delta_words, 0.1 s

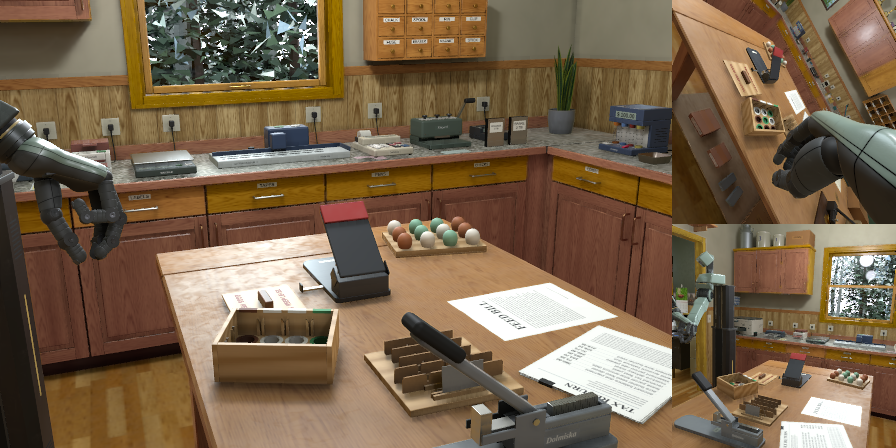R -359 285 896, 20 95 -24, 77 0 63, 8, tips 19 43 149, 31 69 150, 8 70 150, -13 49 80. Base. Camera 574, -1 27 96, 100 2 0

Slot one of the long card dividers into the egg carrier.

R right 0 open 1t500500500i500500500m500500500r500500500 B523500513
